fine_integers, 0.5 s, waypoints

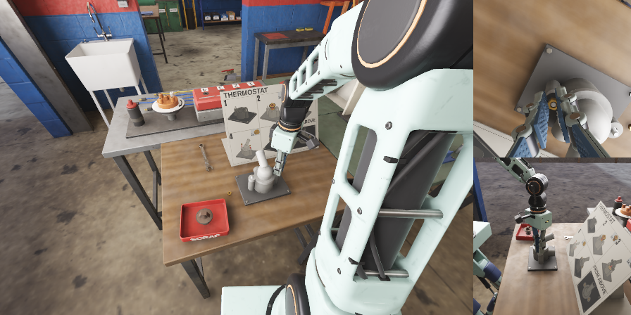R 446 -25 958, 0 0 -100, -85 53 0, 12. Base. Camera 1 134 1459, 71 -1 -71, -2 -100 0
44554,-2469,95776,15216,-27483,38,1226,0,0,0

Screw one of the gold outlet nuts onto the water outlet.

44363,-2392,95773,11599,-29186,77,2725,-2,1,0
